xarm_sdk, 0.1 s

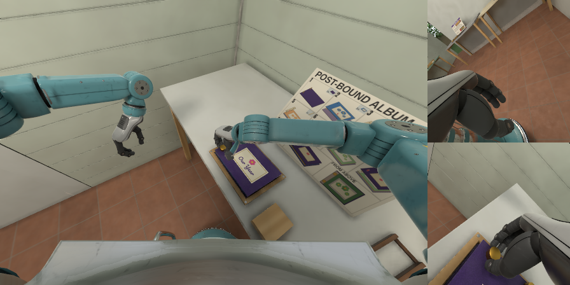R 458 -37 883, 0 0 -100, 82 57 0, 22, tips 15 28 125, 24 64 126, 7 66 126. L 431 287 927, 0 0 -100, 86 -52 0, 33, tips 15 -23 124, 24 -70 125, 7 -71 126. Base. Head 0 54. Camera 138 0 1360, 58 0 -81, 0 -100 0
right.set_servo_cartesian([458.3, -37.3, 882.7, -179.9, -0.3, 124.6])
right.set_gripper_position(195)
right.move_thumb(15.0, 27.9, 124.7)
right.move_index(23.8, 64.3, 125.8)
right.move_middle(6.7, 65.5, 125.9)
left.set_servo_cartesian([431.4, 287.5, 927.3, -179.9, 0.3, 58.9])
left.set_gripper_position(291)
left.move_thumb(15.3, -22.9, 124.1)
left.move_index(23.9, -70.4, 125.4)
left.move_middle(6.5, -71.3, 125.6)
base.move(0.0, 0.0, 0.0)
head.move(0.1, 54.3)

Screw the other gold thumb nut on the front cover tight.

right.set_servo_cartesian([458.3, -37.3, 882.7, -179.9, -0.3, 122.6])
right.set_gripper_position(40)
right.move_thumb(14.8, 32.9, 124.7)
right.move_index(23.8, 63.3, 125.8)
right.move_middle(6.7, 64.5, 125.9)
left.set_servo_cartesian([431.3, 287.4, 927.4, -179.9, 0.3, 58.9])
left.move_thumb(15.1, -23.1, 124.1)
left.move_index(23.8, -70.4, 125.4)
left.move_middle(6.6, -71.4, 125.6)
